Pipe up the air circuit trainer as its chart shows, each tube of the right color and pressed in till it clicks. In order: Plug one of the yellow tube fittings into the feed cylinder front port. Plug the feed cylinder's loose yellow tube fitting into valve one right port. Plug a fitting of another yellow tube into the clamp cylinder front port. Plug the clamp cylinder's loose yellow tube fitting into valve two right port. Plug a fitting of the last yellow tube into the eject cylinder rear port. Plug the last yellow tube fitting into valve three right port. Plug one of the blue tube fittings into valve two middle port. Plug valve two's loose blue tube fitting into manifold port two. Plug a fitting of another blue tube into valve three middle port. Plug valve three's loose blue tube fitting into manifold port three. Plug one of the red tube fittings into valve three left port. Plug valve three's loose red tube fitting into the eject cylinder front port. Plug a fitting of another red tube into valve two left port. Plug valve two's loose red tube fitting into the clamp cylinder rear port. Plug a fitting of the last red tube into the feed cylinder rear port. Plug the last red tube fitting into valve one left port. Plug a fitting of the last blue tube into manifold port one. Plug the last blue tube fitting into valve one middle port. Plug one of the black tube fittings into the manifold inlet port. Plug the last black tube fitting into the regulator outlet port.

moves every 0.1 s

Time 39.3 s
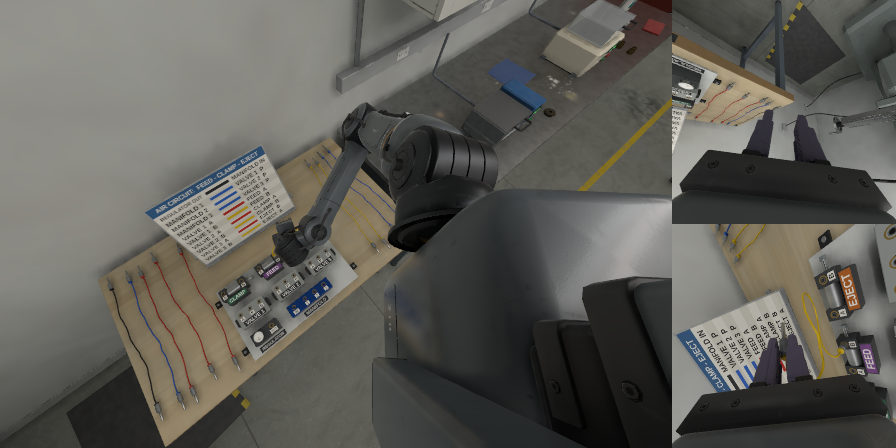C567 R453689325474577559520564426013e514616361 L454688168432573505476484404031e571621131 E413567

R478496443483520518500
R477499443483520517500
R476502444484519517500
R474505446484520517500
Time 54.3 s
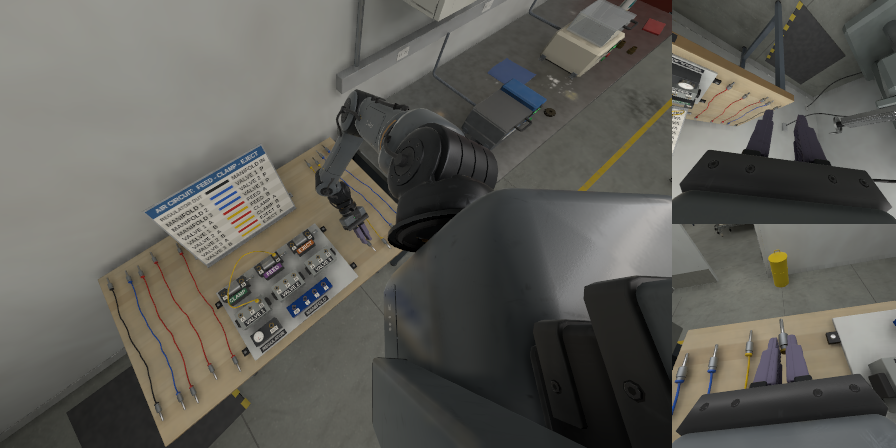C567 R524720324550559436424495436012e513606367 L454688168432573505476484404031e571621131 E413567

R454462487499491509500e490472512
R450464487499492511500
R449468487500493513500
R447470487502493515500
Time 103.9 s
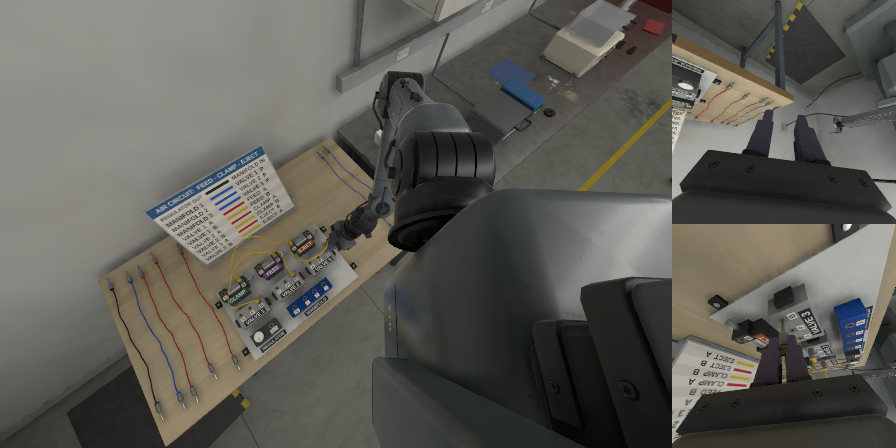C567 R487717317444582486530505405012e534600372 L454688168432573505476484404031e570621131 E413567

hold
hold
R500509500
R500519500
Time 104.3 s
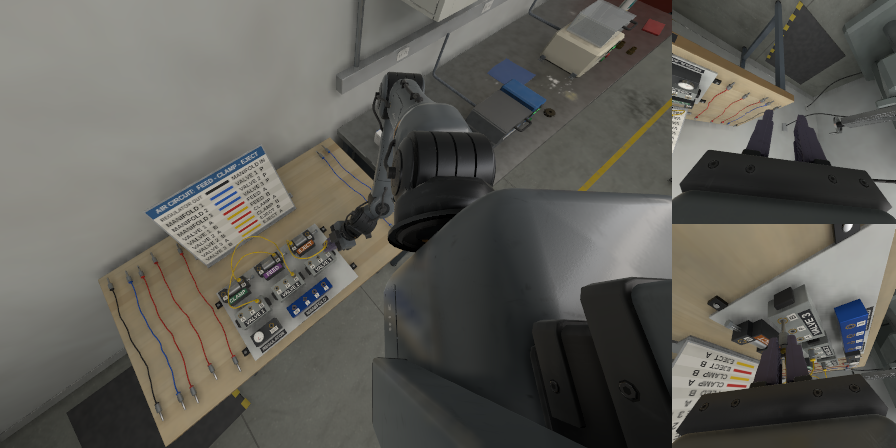C567 R487719317444582486530504405012e534601371 L454688168432573505476484404031e570621131 E413567

R500523500
R501525500
R501524500501500498500
R501515500
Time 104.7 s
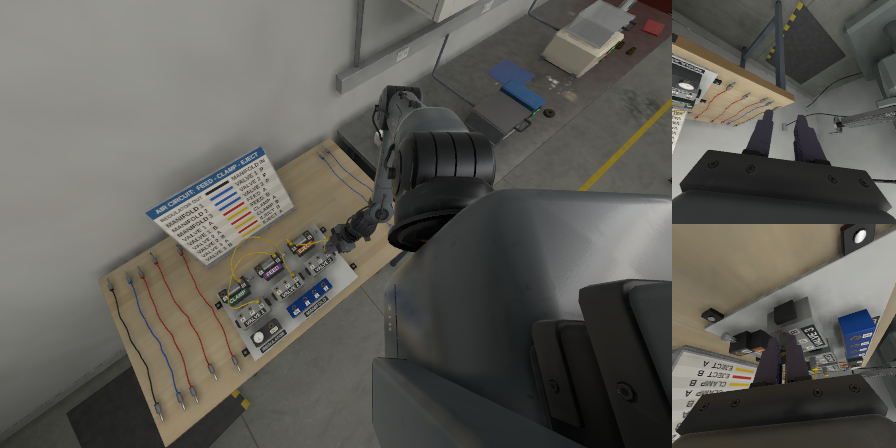C567 R486724317442580485530504405013e534606368 L454688168432573505476484404031e570621131 E413567

R501515500
hold
hold
hold
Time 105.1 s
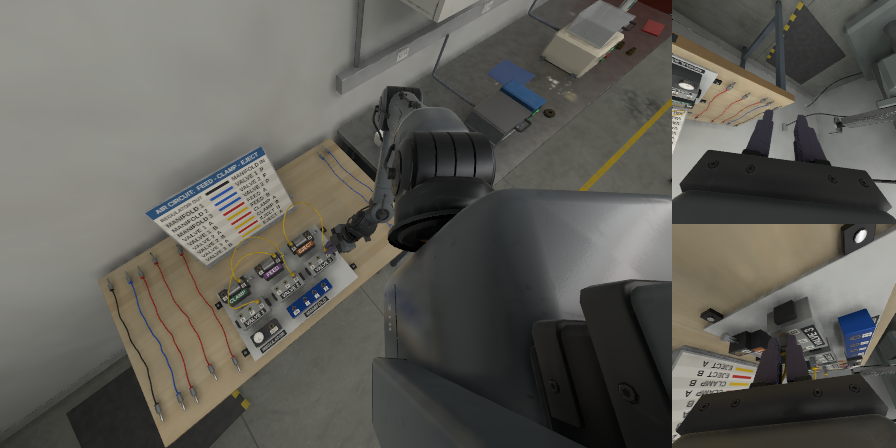C567 R487724317441579484530503405013e534606368 L454688168432573505476484404031e570621131 E413567

R500506500501500498500
R500499500500500500500
R500498500
hold
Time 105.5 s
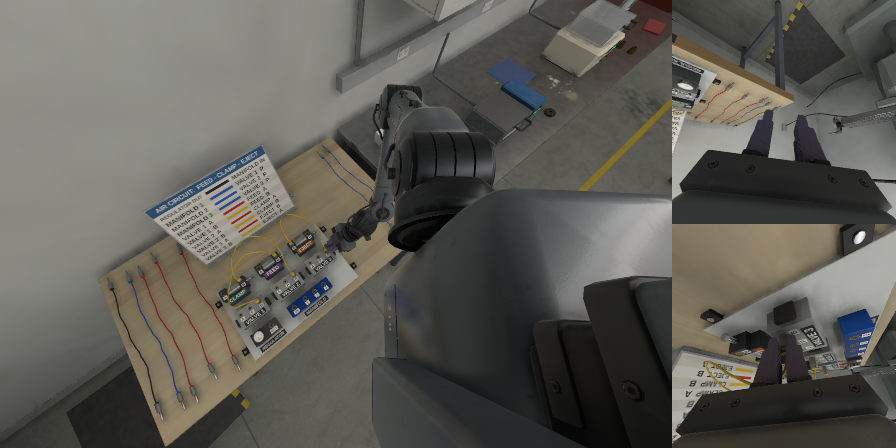C567 R487724317442580484530503405013e534605369 L454688168432573505476484404031e570621131 E413567

hold
hold
hold
hold
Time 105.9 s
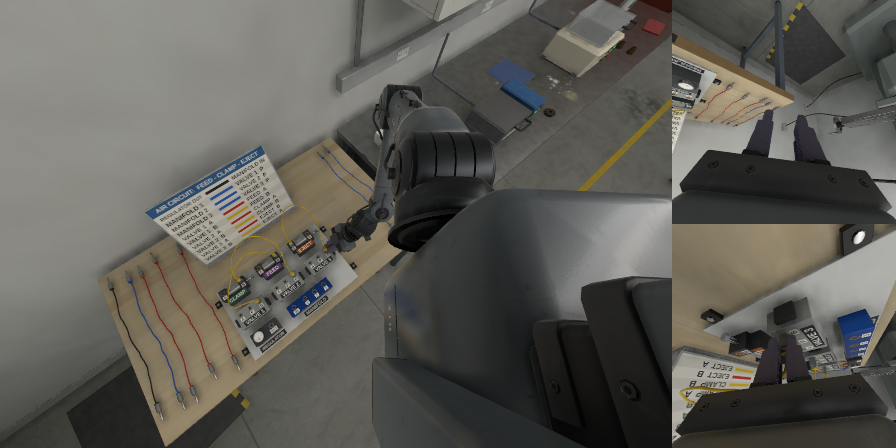C567 R487724317442580484530503405013e534605369 L454688168432573505476484404031e570621131 E413567

hold
hold
hold
hold
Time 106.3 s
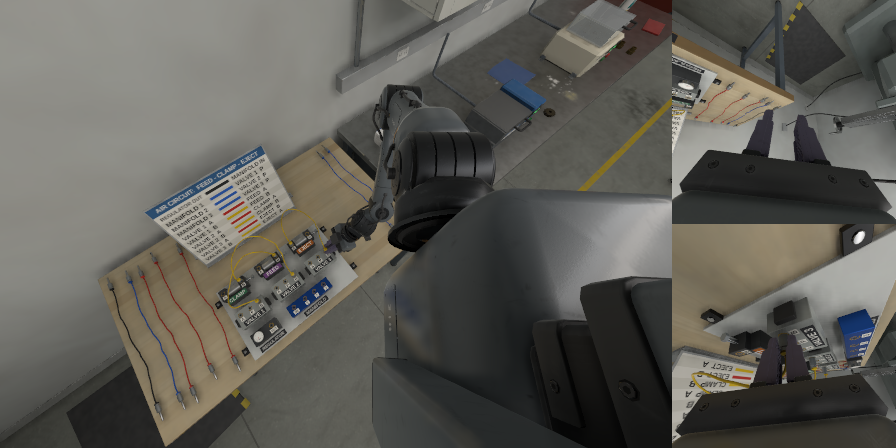C567 R487724317442580484530503405013e534605369 L454688168432573505476484404031e570621131 E413567

hold
hold
hold
hold
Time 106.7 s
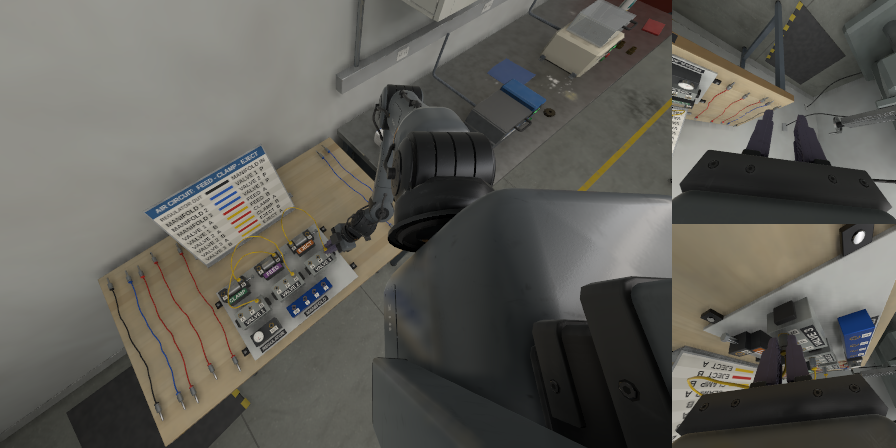C567 R487724317442580484530503405013e534605369 L454688168432573505476484404031e570621131 E413567

hold
hold
hold
R499498500500500501518
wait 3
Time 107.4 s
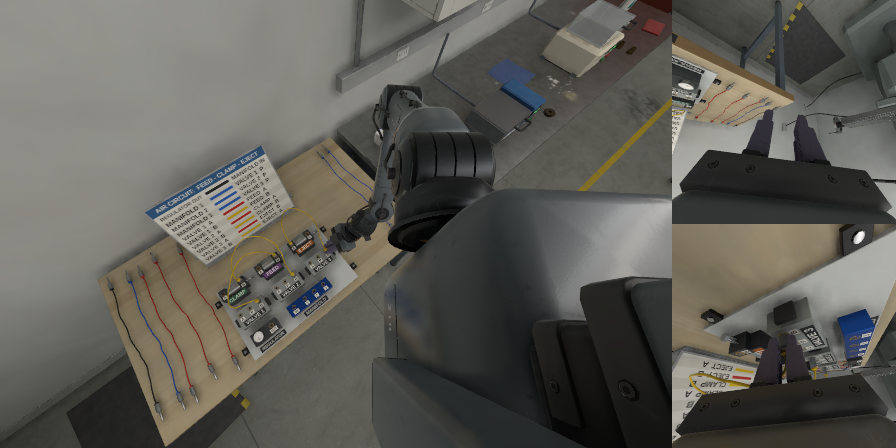C567 R487724317442580484530503405013e534605369 L454688168432573505476484404031e570621131 E413567

hold
hold
R503500500
R508486502
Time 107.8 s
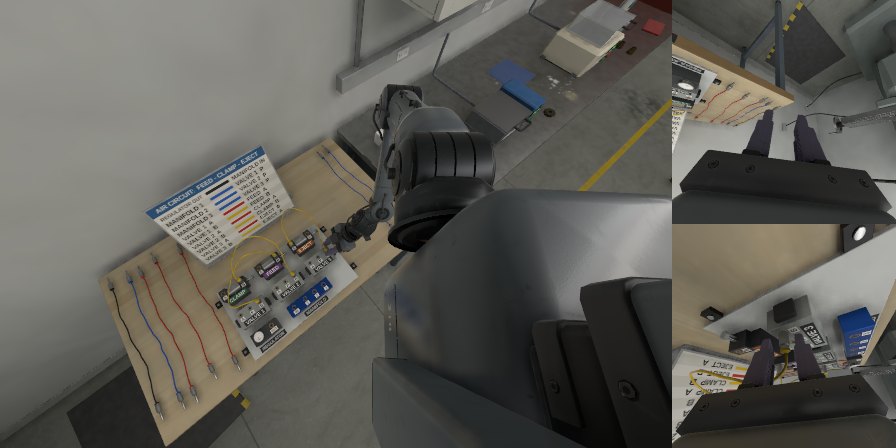C567 R487724317441579484530503405031e534605369 L454688168432573505476484404031e570621131 E413567

R518467505
R522463512497502494500
R520471516493505487500
R520480523490509481500
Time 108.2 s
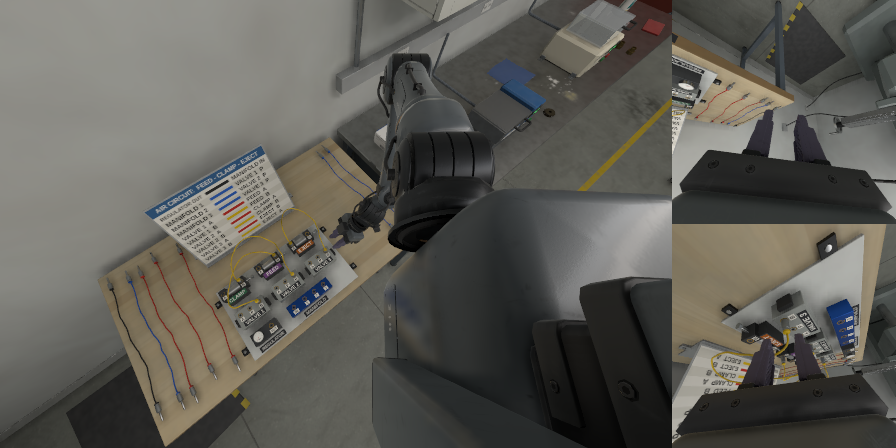C567 R495710322448584482526496404031e535589376 L454688168432573505476484404031e570621131 E413567

R528487530488512476500
R535496535488513472500
R538503537488514471500
R539509537489515471500
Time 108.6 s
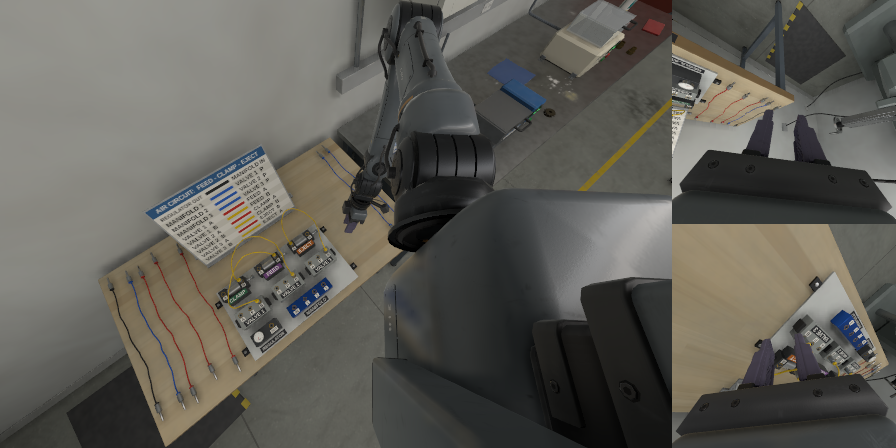C567 R509707335479594473501473404031e533571379 L454688168432573505476484404031e570621131 E413567

R540513536491515471500
R539515532492516471500
R537517529493516471500
R536518526494516470500
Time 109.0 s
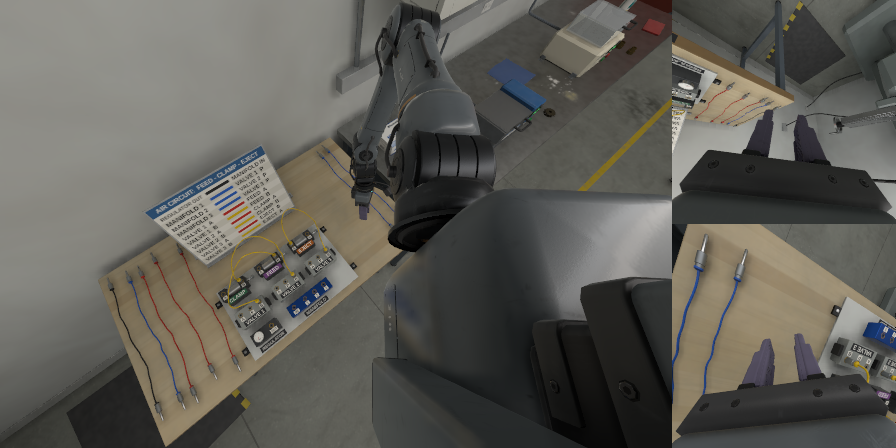C567 R524713348508593463470467411031e532575379 L454688168432573505476484404031e570621131 E413567

R534517522495516470500
R531515518496516471500
R529514514497517471500
R524512509499516474500e483546483
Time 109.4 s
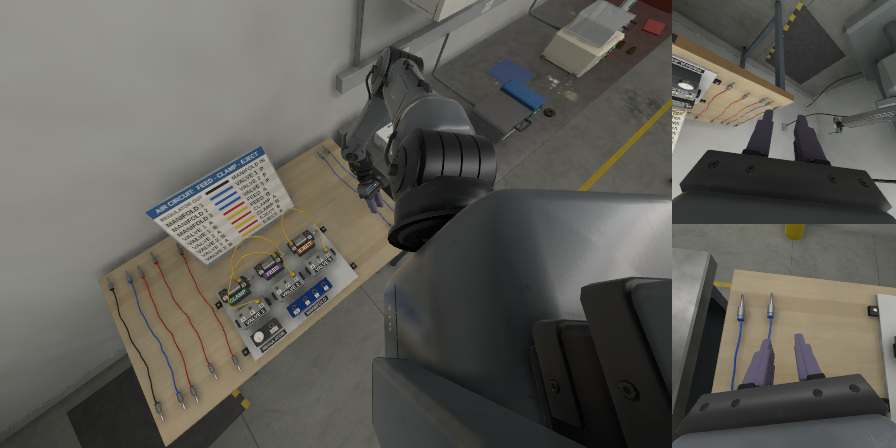C567 R540720358538577449434484427031e529593374 L454688168432573505476484404031e570621131 E413567

R518509504500513479500
R511510501500508487500
R508513497500503494500
R505511496
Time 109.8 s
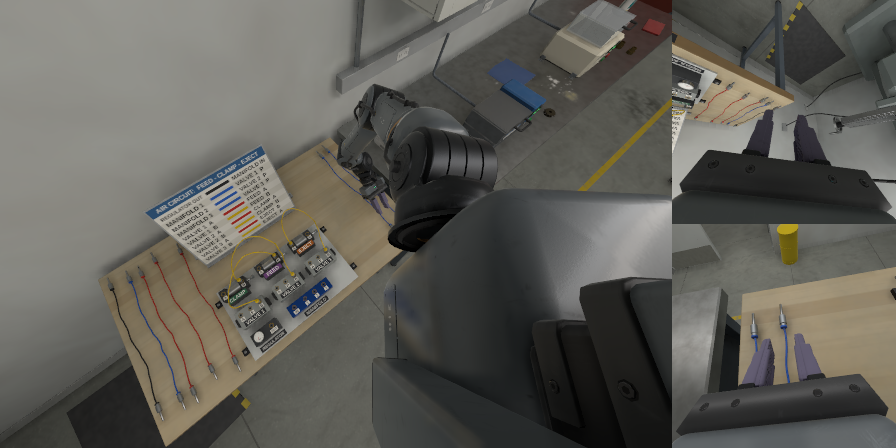C567 R546725359546568443422499437031e523607368 L454688168432573505476484404031e570621131 E413567

R503507498
R502504500
hold
hold
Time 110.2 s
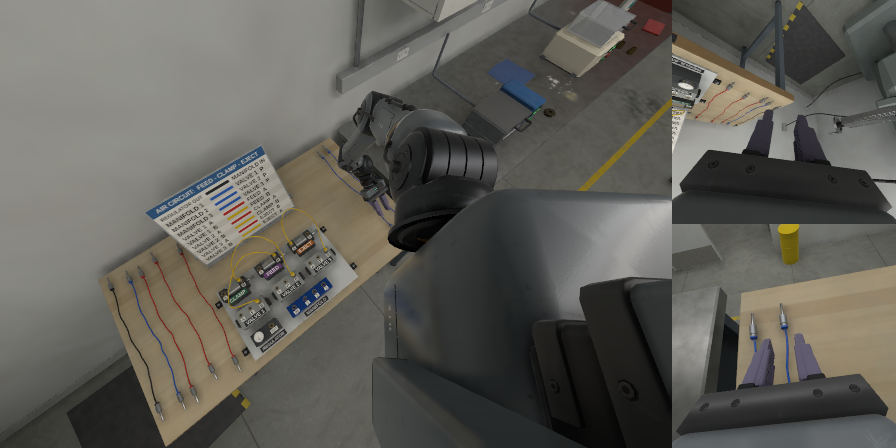C567 R547727358546568443423500437031e523609367 L454688168432573505476484404031e570621131 E413567

hold
R511507486495499495500
R521514472490498491500
R518519471492498494500
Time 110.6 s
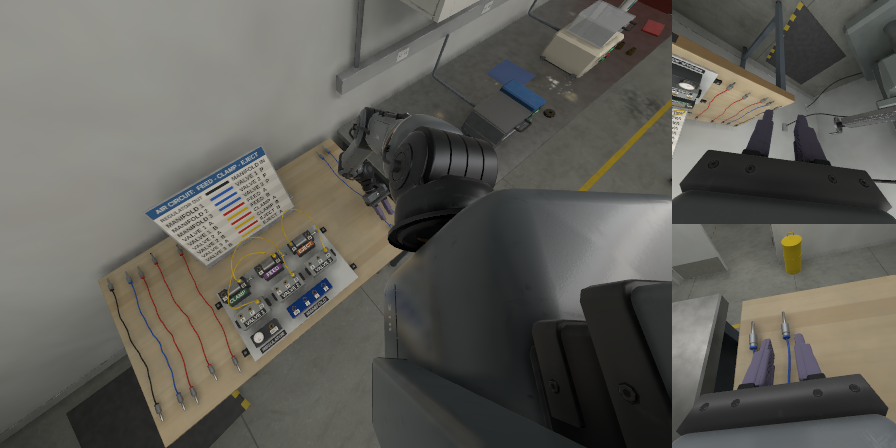C567 R551730352551560439424500436031e520619360 L454688168432573505476484404031e570621131 E413567

R512518484
R508513495500500499500
R503509497
R500505498
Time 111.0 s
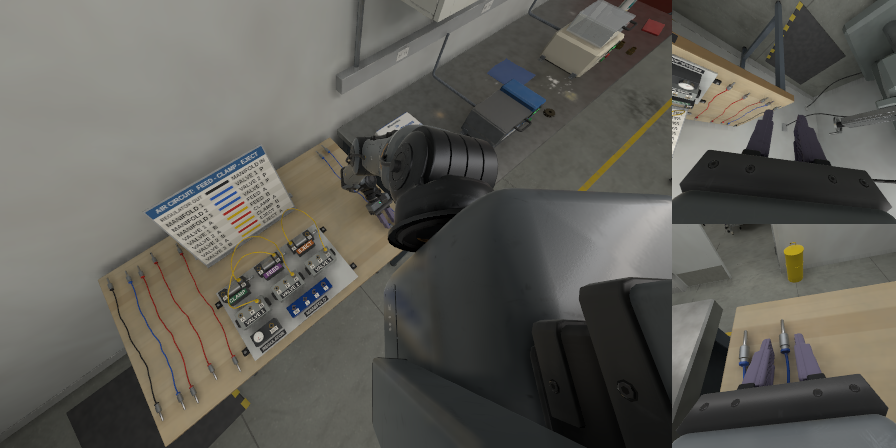C567 R555736347553557438424500435031e518628351 L454688168432573505476484404031e570621131 E413567

hold
R500500501
R499500500500500500469
hold
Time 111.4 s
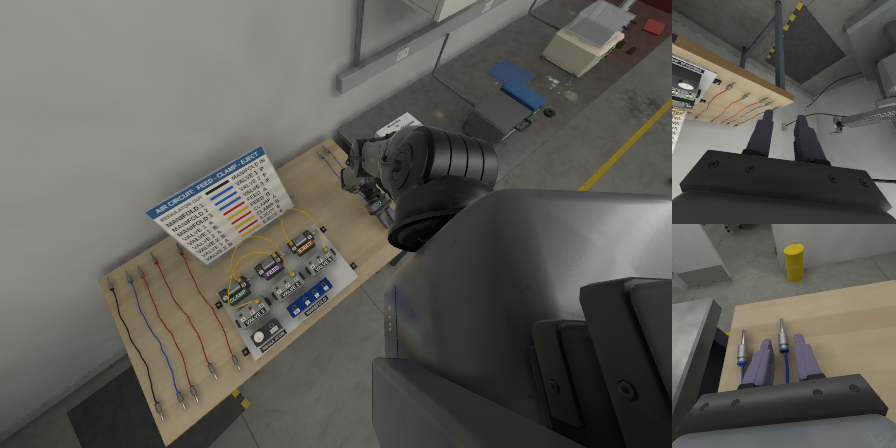C567 R555736347553558438424500435031e518628350 L454688168432573505476484404031e570621131 E413567

R500500500
hold
hold
hold
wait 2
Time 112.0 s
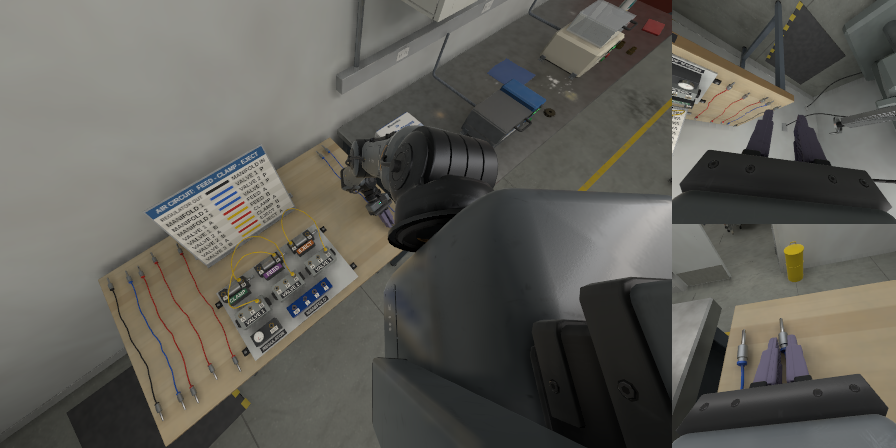C567 R555736347553558438424500435012e518628350 L454688168432573505476484404031e570621131 E413567

R502488499
R500477499501499500500
R488472505503494499500
R475472504505489500500
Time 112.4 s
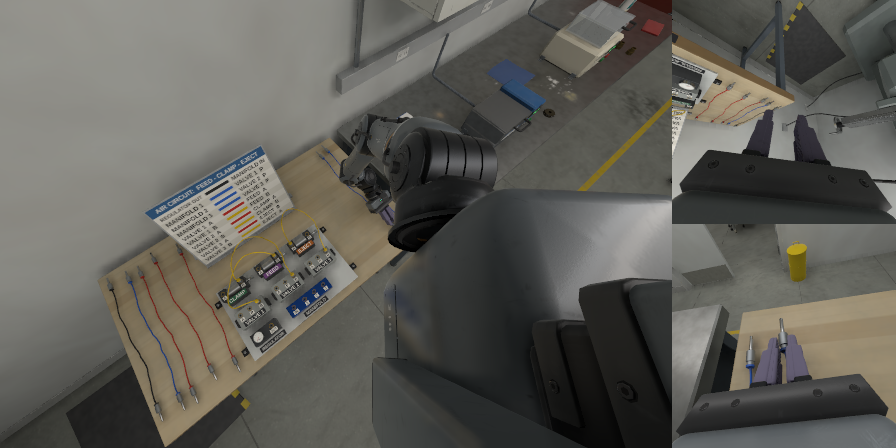C567 R553728348556559441427502432012e522617361 L454688168432573505476484404031e570621131 E413567

R462471501507486504500e496454530
R455468502509485509500
R451467500508487514500
R449469497506490518500
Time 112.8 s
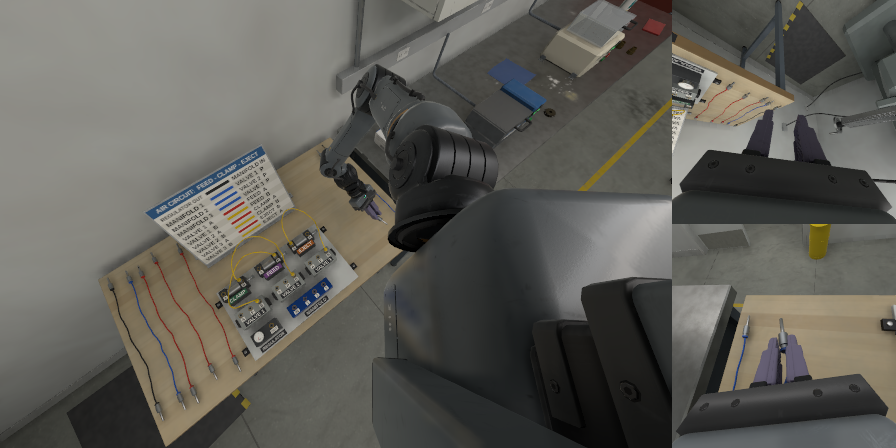C567 R534715349557573462442503419012e522596373 L454688168432573505476484404031e570621131 E413567

R447471494505493521500
R445472491505496524500
R445473488505498526500
R444474486505500527500
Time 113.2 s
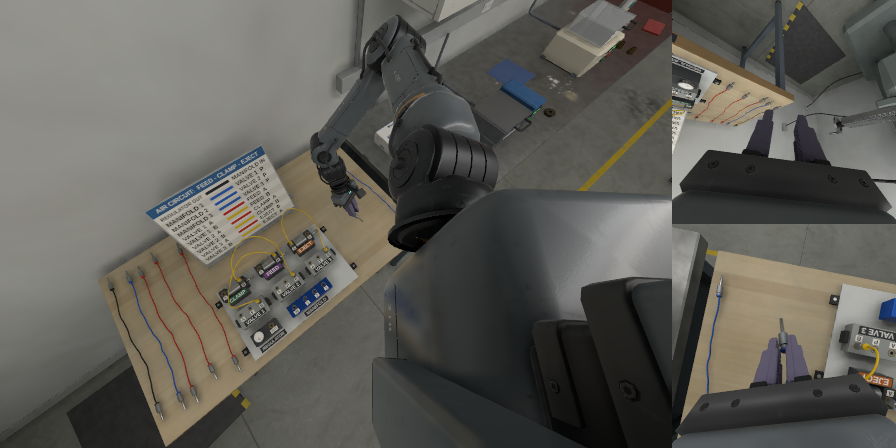C567 R510702346531591474449492414012e528577379 L454688168432573505476484404031e570621131 E413567

R442475482505502528500
R442477479505504528500
R443480474505506528500
R445482471506508527500
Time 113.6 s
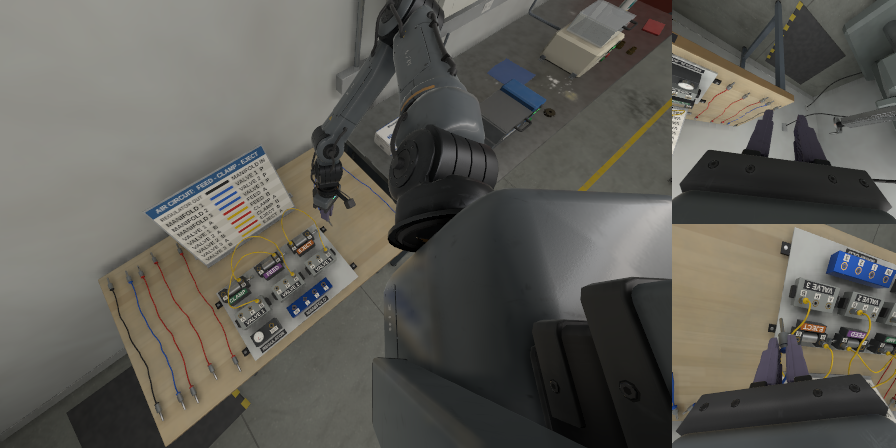C567 R485692337489598482451479415012e531566379 L454688168432573505476484404031e570621131 E413567

R448486466508511525500
R451490462509512522500
R456495458510513518500
R461500455511515515500e474566485
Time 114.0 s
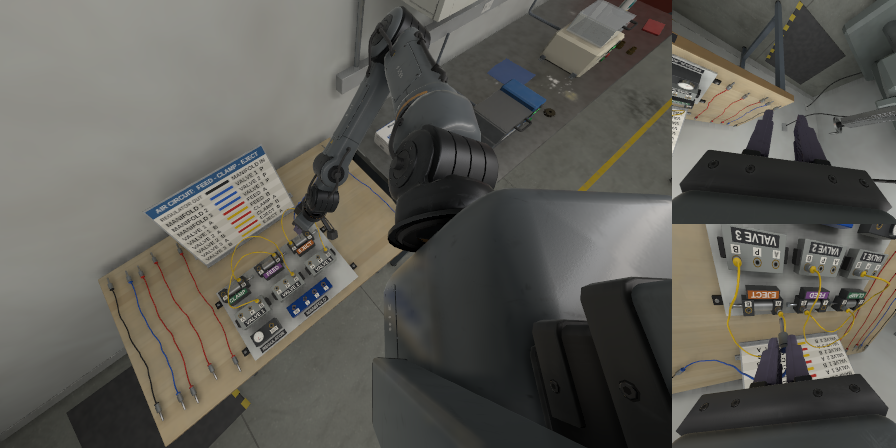C567 R463687322457590500444473421012e527579378 L454688168432573505476484404031e570621131 E413567

R469507451512516510500
R476512449513515504500
R483517448514514499500
R488519448515514496500
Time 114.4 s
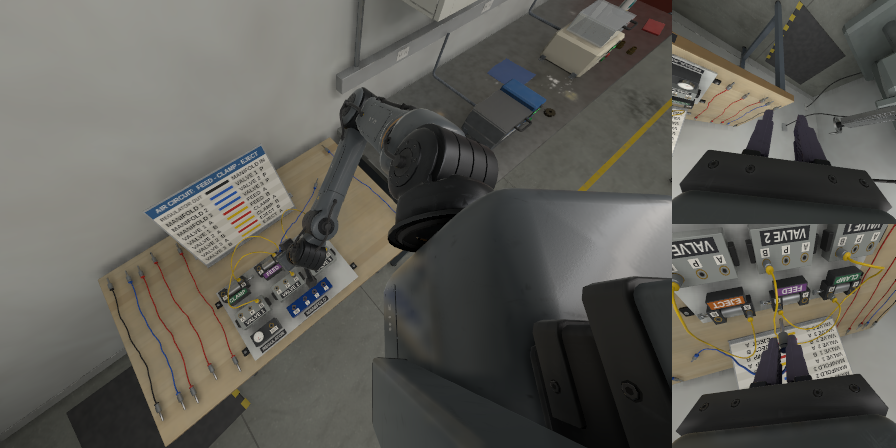C567 R452691301453584528429483431012e511612363 L454688168432573505476484404031e570621131 E413567

R494518454513512494500e469556438
R498519463510508493500e481540447
R501529480506504495500e490524465
R501537493e494512482
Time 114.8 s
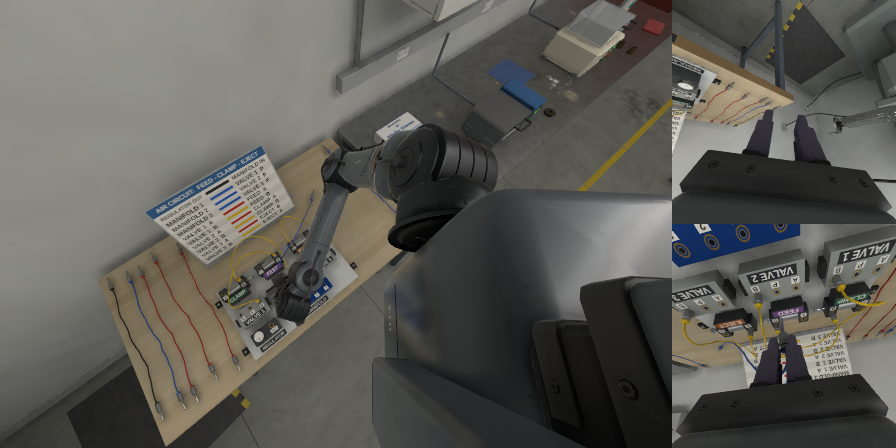C567 R450701285465581546420499440012e501630341 L454688168432573505476484404031e570621131 E413567

R501532500e497505492
R499521501499500500500e499502495
R498512502
R498507504
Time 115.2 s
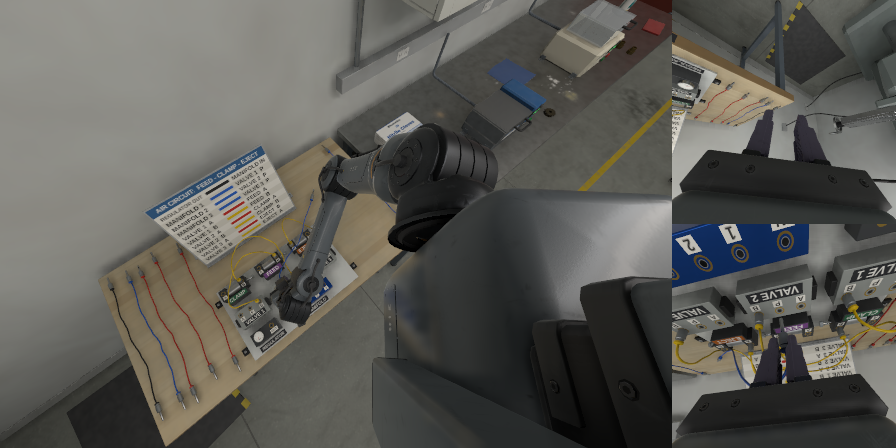C567 R449711286465581546420499440012e500632338 L454688168432573505476484404031e570621131 E413567

hold
hold
hold
R500504501
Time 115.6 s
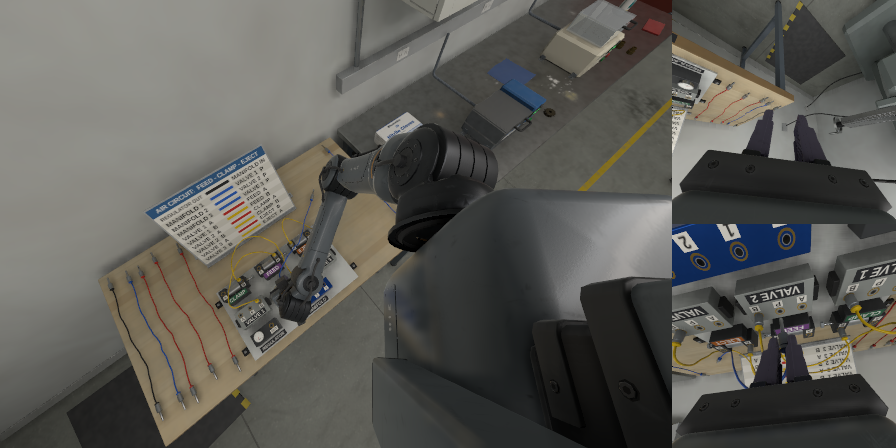C567 R449712286465582546420499440012e501632338 L454688168432573505476484404031e570621131 E413567

R500508501
R500508500
R500506500
R500507500
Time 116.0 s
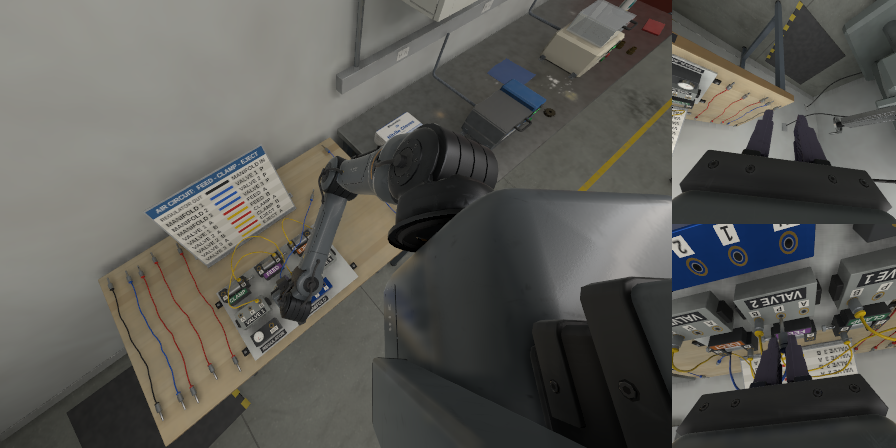C567 R449715287465581546420499440012e500632337 L454688168432573505476484404031e570621131 E413567

R500507500
R500504500
hold
hold
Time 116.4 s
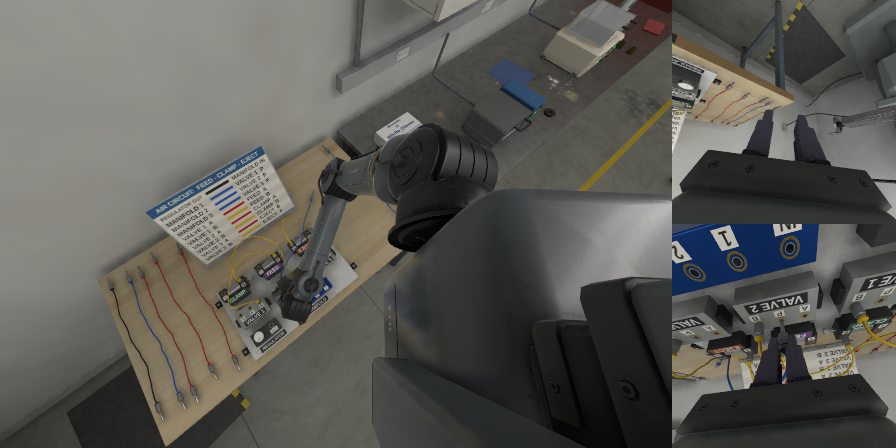C567 R449717287465582546420499440012e500633337 L454688168432573505476484404031e570621131 E413567

R500511500
R500521500
R500524500
R501525500499500499500
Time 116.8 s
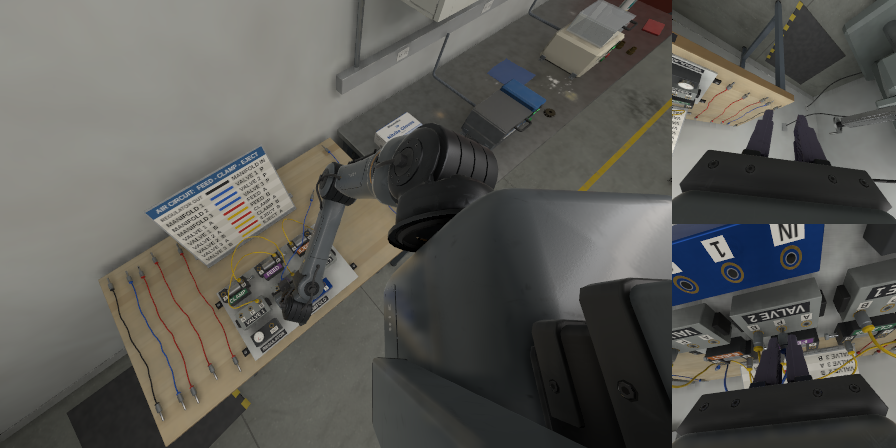C567 R449722287464580548419499441013e499634333 L454688168432573505476484404031e570621131 E413567

R501524501
R501517501
hold
hold
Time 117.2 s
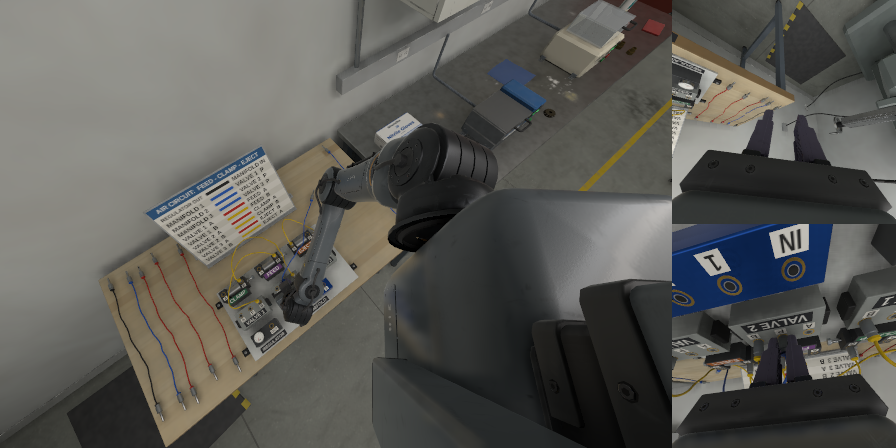C567 R449725286465580548419500442013e498635332 L454688168432573505476484404031e570621131 E413567

R500506500498499499500
R500500500500500500500
R500498500
hold
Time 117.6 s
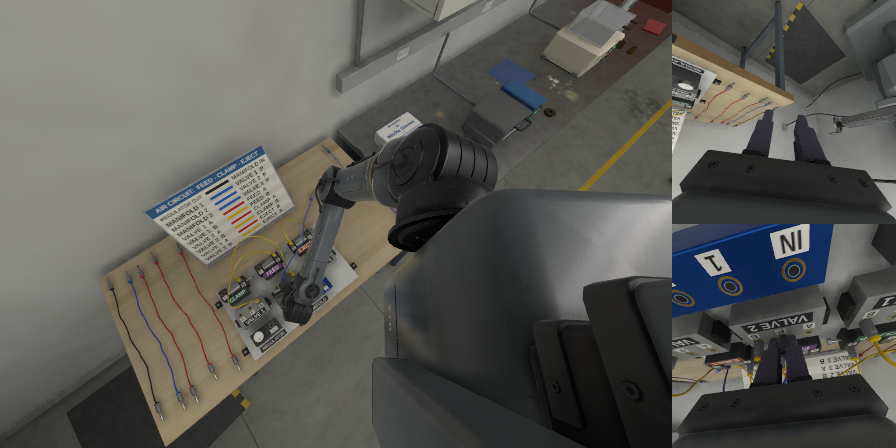C567 R449724287465580549419500441013e498635332 L454688168432573505476484404031e570621131 E413567

hold
hold
R499498500500500500518
hold
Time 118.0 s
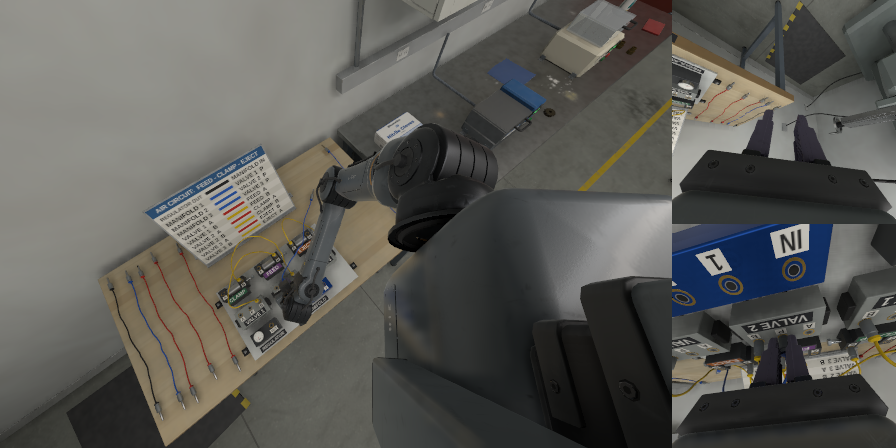C567 R449724287465581548419500441013e499635332 L454688168432573505476484404031e570621131 E413567

hold
hold
hold
hold
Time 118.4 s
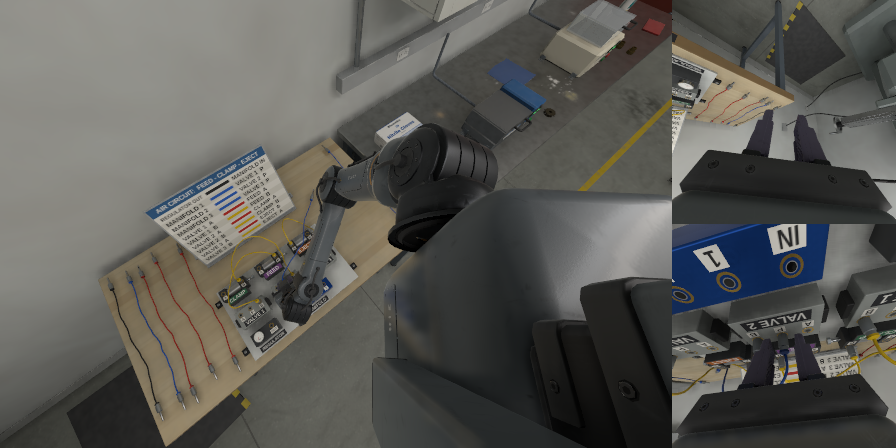C567 R449724287465580548419500442031e499635332 L454688168432573505476484404031e570621131 E413567

R502499498
R507487491
R513475483
R515471480
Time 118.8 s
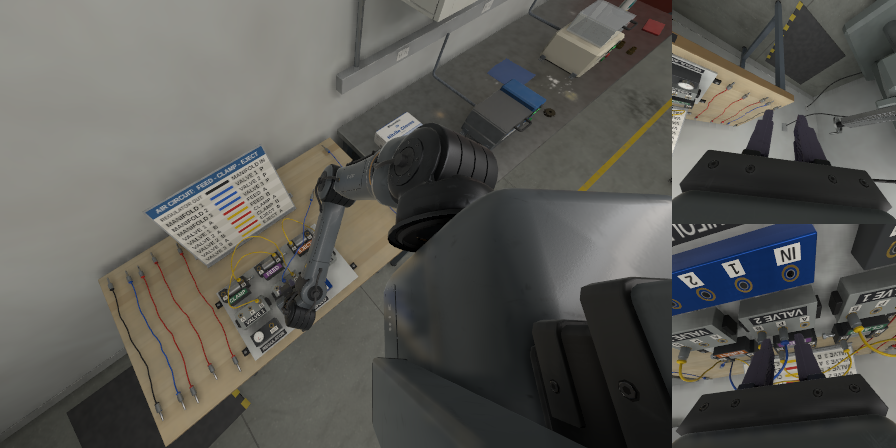C567 R452717282465580548419499441031e498634333 L454688168432573505476484404031e570621131 E413567

R514470481
R508465488
R503464498501499499500
R504477508503494493500
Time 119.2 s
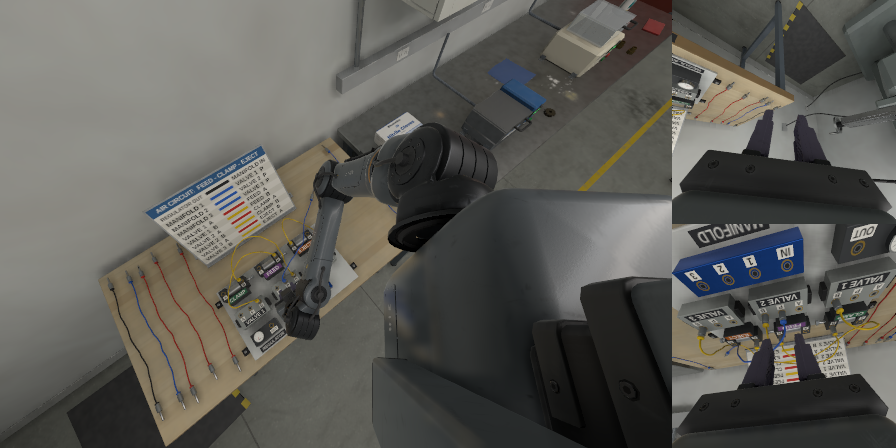C567 R456702278465581548420501440031e497632335 L454688168432573505476484404031e570621131 E413567

R508493515505487487500
R511499523507480481500
R511498530508476477500
R510497537508474477500
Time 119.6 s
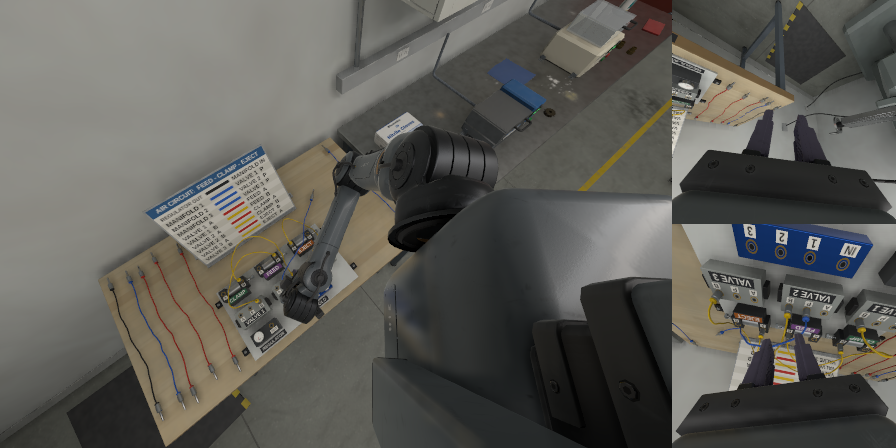C567 R460701287474585547442525423031e509633341 L454688168432573505476484404031e570621131 E413567

R509496542508474477500
R506496547508473478500
R505496549508472478500
R503495553508472478500
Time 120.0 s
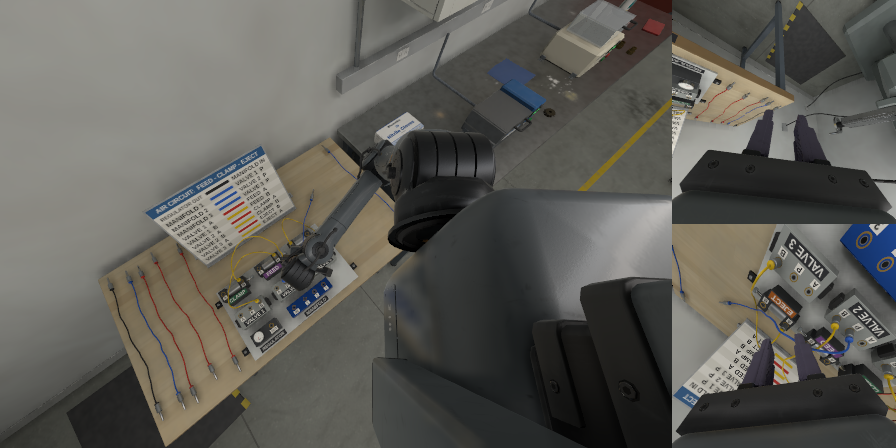C567 R463699310486586549496549413031e528631348 L454688168432573505476484404031e570621131 E413567

R502496556508472479500
R500498558509472479500
R499500560510472479500
R498503559509473479500
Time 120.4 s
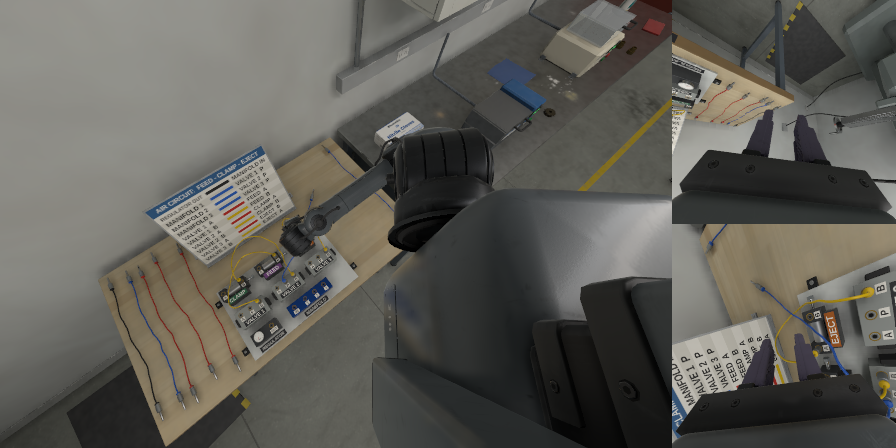C567 R464698332491584554541552425031e541627351 L454688168432573505476484404031e570621131 E413567

R499507559509474478500
R499513555509474476500
R499519550509475475500
R501528542507478473500
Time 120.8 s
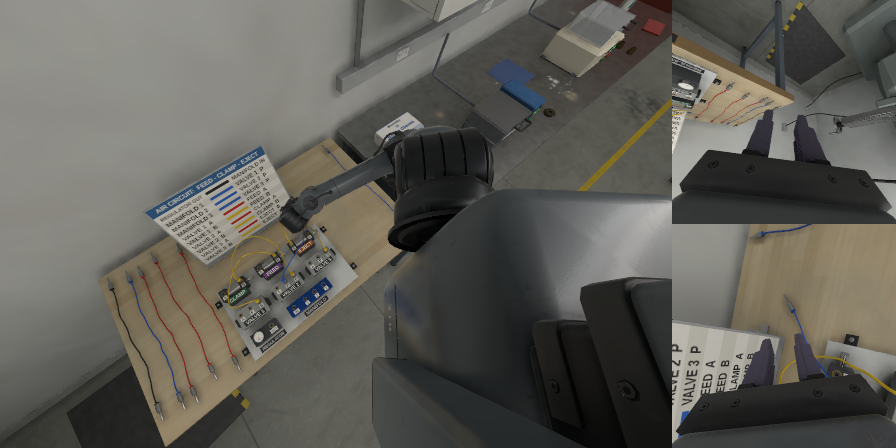C567 R464704356498578562582537456031e541625353 L454688168432573505476484404031e570621131 E413567

R504536532506481472500
R505539517503485475500
R505537507501490479500
R504528503500495488500
